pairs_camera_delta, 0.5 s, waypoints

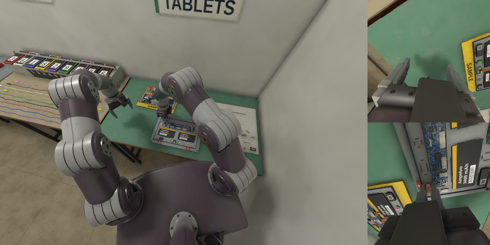R -115 -26 829, -1 52 85, -24 83 -51, 15. L -363 -69 788, 0 52 86, 75 -57 34, 94. Base. Camera 723, 0 -52 -85

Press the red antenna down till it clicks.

R: position x=-1 y=-5 z=-2 | L: position x=+0 y=+0 z=+0 rotation rx=+0.0 ry=-0.1 rz=+0.0 | base forward=+0 left=+0 turn_left=+0.0
